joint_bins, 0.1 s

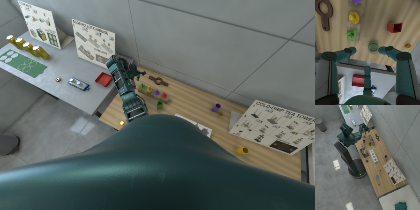R joints -29 39 67 -37 -89 -116, 577 200 206, 0 0 -100, -77 64 0, 63, tips 0 -40 152, 35 20 153, -35 20 153. Torso joints 769. Base. Camera 95 4 882, 43 2 -90, 6 -100 0

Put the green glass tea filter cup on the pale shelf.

128 128 129 128 128 128 110 128 128 128 128 128 128 128 128 128 128 136 128 131
